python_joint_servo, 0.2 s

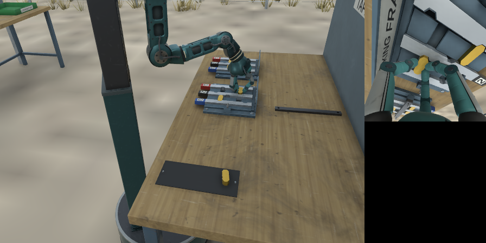R joints -2 -9 111 -16 -64 -145, 398 -4 42, 6 9 -99, -88 48 0, 14, tips 0 -26 151, 7 4 150, -10 6 148. Torso joints 840. Base. Camera -63 -1061 651, 15 81 -56, 98 -21 -4
arm.servo_j([-0.031, -0.163, 1.940, -0.286, -1.124, -2.535])
arm.gripper.move(0.014)
arm.move_thumb(0.000, -0.026, 0.151)
arm.move_index(0.007, 0.004, 0.150)
arm.move_middle(-0.010, 0.006, 0.148)
torso.move(0.840)
base.move(0.000, 0.000, 0.000)

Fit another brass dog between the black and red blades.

arm.servo_j([-0.060, -0.154, 1.921, -0.328, -1.133, -2.513])
arm.gripper.move(0.000)
arm.move_thumb(0.001, -0.005, 0.141)
arm.move_index(-0.004, -0.013, 0.138)
arm.move_middle(-0.015, -0.002, 0.148)
